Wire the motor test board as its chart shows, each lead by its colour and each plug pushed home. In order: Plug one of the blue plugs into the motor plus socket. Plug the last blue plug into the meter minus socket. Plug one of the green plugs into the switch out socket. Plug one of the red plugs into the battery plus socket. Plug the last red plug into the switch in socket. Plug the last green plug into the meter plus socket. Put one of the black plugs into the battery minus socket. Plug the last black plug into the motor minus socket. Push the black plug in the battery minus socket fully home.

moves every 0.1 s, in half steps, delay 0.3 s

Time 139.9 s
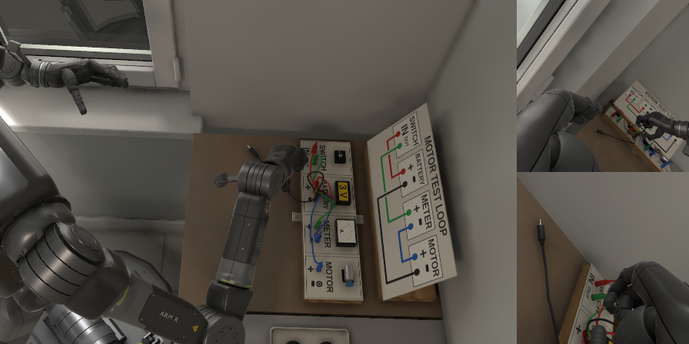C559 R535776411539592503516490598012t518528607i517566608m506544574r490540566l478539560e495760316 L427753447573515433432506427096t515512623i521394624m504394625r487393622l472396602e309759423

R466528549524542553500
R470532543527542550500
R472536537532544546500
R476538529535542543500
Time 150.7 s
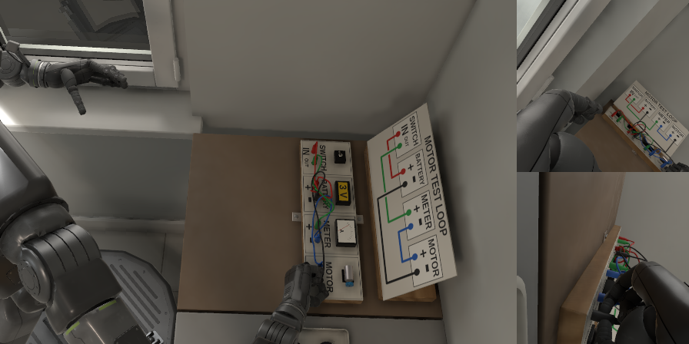C559 R555791352581549532467494594000t514536605i519556608m507545563r490543556l478542551e490721264 L427753446573515433431506427096t515512623i521394624m504394625r487393622l472396602e309759424

R501498504t500499500i500501500
R503496501t500499500
R501494502t500498500i500502500
R496490501t500497501i500502500
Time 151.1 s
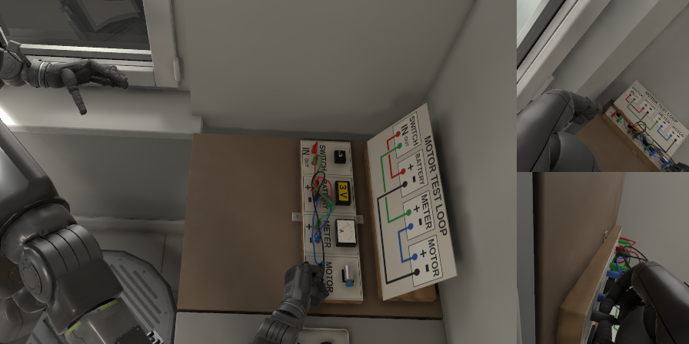C559 R555791353581550531467494594000t514535606i519556608m507545563r490543556l478542551e490720264 L427753446573515433432506427096t515512623i521394624m504394625r487393622l472396602e309759424

R482478502t500496500i500503499
R466466507
R455454536501498504500t501499500i499504500m500499505r500498503l500498504
R455450569502494506500t502501500i499502500m500498507r500499503l500499503
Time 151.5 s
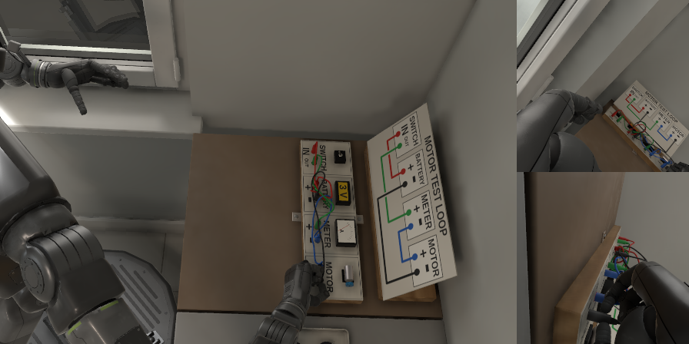C559 R554790352581550531467494594005t514532606i518559608m507545563r490543556l478542551e490719263 L427753446573515433432506427096t515512623i521394624m504394625r487393622l472396602e309759424

R472460593504494505500t503502500m500499507r500498506l501498506
R489476602504496505500t502501500m500500506r500499504l501499504
R502490609502496506500l500500503
R511498616502494506500t501500500r500500502l500500502e526592584
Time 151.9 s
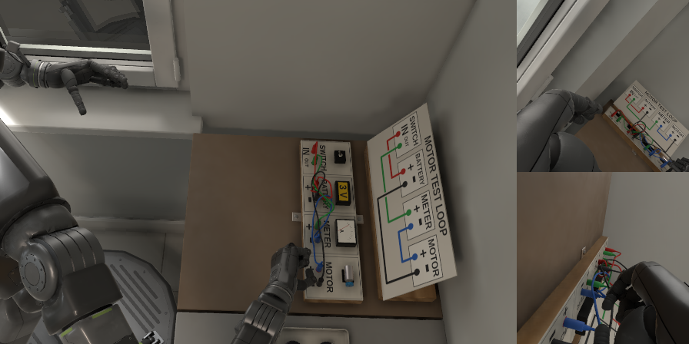C559 R545781361579552534465493593007t515531606i518562608m507543569r490542559l478540554e484723260 L427752446573515433432506427096t515512623i521394624m504394625r487393622l472396602e309759424

R522506623502494506500m500500501r500500502
R532514622504494507500r500500502
R537518608502494506500r500500502l501500501
R538520578502496506500
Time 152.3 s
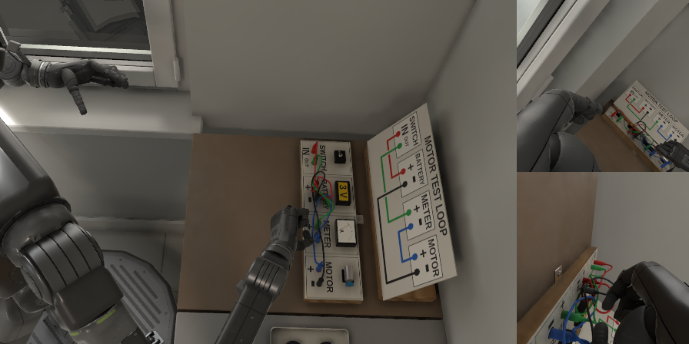C559 R546779383576554537463490592006t517532606i518562608m507543573r490541563l478539558e485744272 L427752446573515433432506427096t515512623i521394624m504394625r487393622l472396602e309759424

R533520550501496504500
R528518529
R520512517501498502500
R511506507
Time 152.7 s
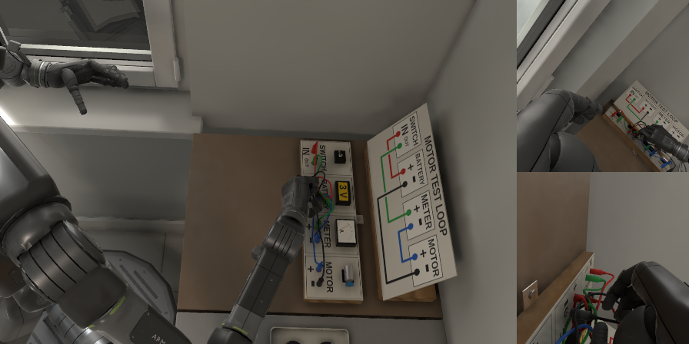C559 R552783403572556540460487591006t518532606i518562608m507543574r490541565l479539559e493753292 L427753447573515433432506427096t515512623i521394624m504394625r487393622l472396602e309759423

hold
hold
hold
hold
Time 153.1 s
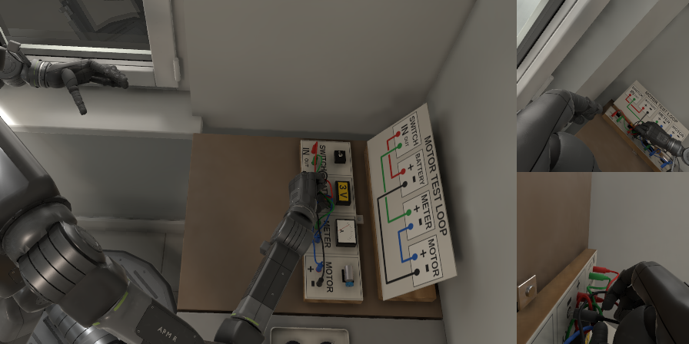C559 R556785406571557541459486590006t518532606i518562608m507543574r490541566l479539560e497752297 L427753446573515433432506427096t515512623i521394624m504394625r487393622l472396602e309759423

R500498500t500503500i500497500
Rt500505500i501495500
R502498499i501495500
R502498499i501495500
Ri500495500
Rt500499500i500495500
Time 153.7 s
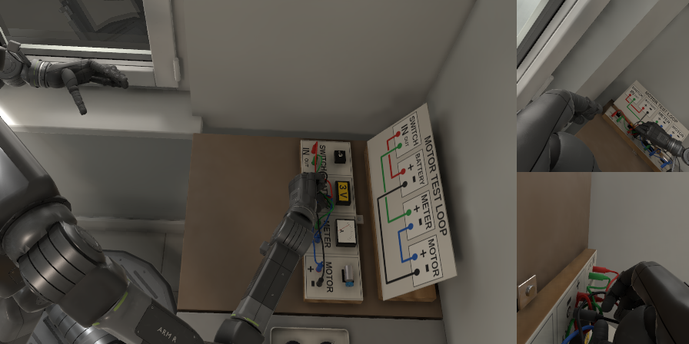C559 R555784405571557541459486590001t517535606i518559608m507543574r490541566l479539560e497752297 L427753446573515433432506427096t515512623i521394624m504394625r487393622l472396602e309759423

Rt500497500i501495499
Ri501494498
hold
Rt500501500i500499499
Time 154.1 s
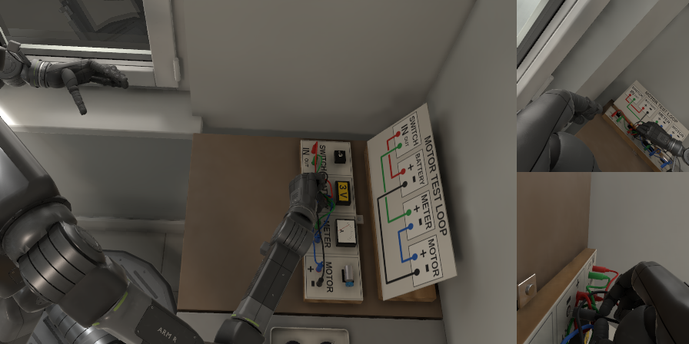C559 R556784405571557541459486590000t518535606i519554609m507543574r490541566l479539560e497751296 L427753446573515433432506427096t515512623i521394624m504394625r487393622l472396602e309759423

Rt500505498i501496497r500500499l500500499
Rt500507497i501495496m500500497r500500497l500500497
Rt500505498i501495497
Rm500500497r500500497l501500497
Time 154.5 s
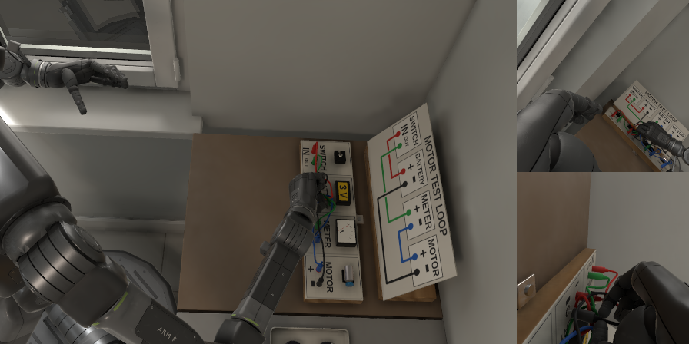C559 R556784405571557541459486590000t518533607i519552608m507543574r490541566l479539560e497751296 L427753446573515433432506427096t515512623i521394624m504394625r487393622l472396602e309759423

Rm500500497r500500497
Rt500505498i501494497m500500497l501501498
Rm500500497r500500497l500500498
Rm500500497l500500498
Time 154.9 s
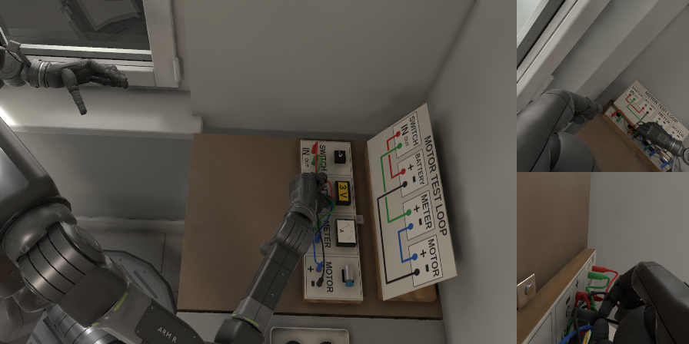C559 R556784405571557541459486590000t518535606i519552608m507543570r490541562l479539556e497751296 L427753446573515433431506427096t515512623i521394624m504394625r487393622l472396602e309759423

R501502502t501507497i502492495m500500497r500501497l500500498
R501508502t501508497m500500497l500501498
R501514504t501509496i502491494m500501498
R503520503i502490493m500501498r499501499l500501499
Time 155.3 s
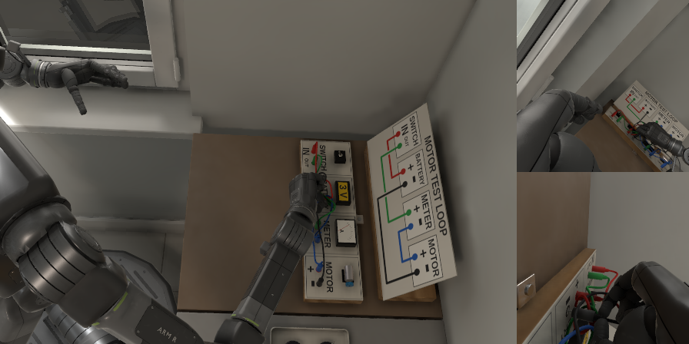C559 R556784405571557541459486590000t518535606i519552608m507543566r490541559l479540553e497751296 L427753446573515433431506427096t515512623i521394624m504394625r487393622l472396602e309759423

R503524501t501509495l500501499
R502526499r500501499e493510504
R502530499t501509496r500501499e493512504
R502534499e495508504
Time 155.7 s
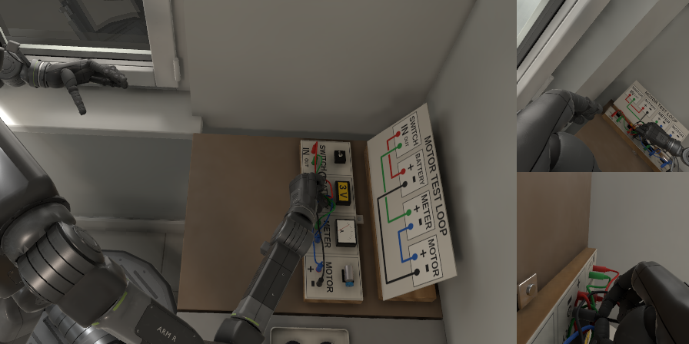C559 R556785406572556541459486590000t517536606i519552608m507544563r490542557l478541552e497752297 L427753446573515433431506427096t515512623i521394624m504394625r487393622l472396602e309759423

R502528499e496504501
Re496502501
R499528498
hold
